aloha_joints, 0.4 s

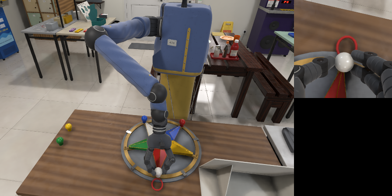R joints 99 18 -114 88 -52 -15 -127, 951 20 58, 46 12 -88, 27 -96 1, 27, tips 0 -25 176, 15 24 178, -15 25 177. Torso joints 641. Base. Camera 1482 83 830, -80 -19 -57, -24 97 1
[1.721, 0.323, -1.996, 1.544, -0.914, -0.261, -2.218, 0.18, 0.000, -0.025, 0.176, 0.015, 0.024, 0.178, -0.015, 0.025, 0.177, 0.641, 0.000, 0.000, 0.000]

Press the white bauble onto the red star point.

[1.753, 0.342, -1.981, 1.573, -0.946, -0.244, -2.203, 0.26, 0.000, -0.034, 0.176, 0.015, 0.032, 0.178, -0.015, 0.032, 0.177, 0.641, 0.000, 0.000, 0.000]
